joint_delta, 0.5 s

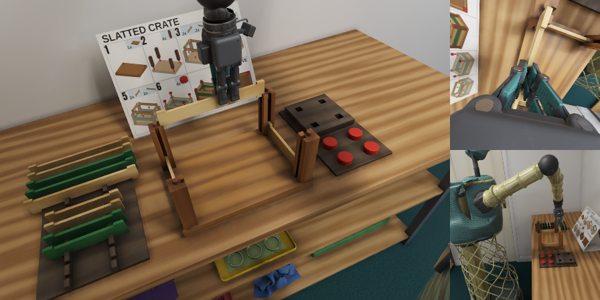R joints 122 31 38 114 106 50 -11, 671 -148 986, 1 0 -100, -97 26 -1, 6. Torso joints 753. Base. Camera 213 162 1361, 60 -37 -71, -60 -79 -9

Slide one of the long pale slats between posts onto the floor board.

R481493493495483484510494 B500500500
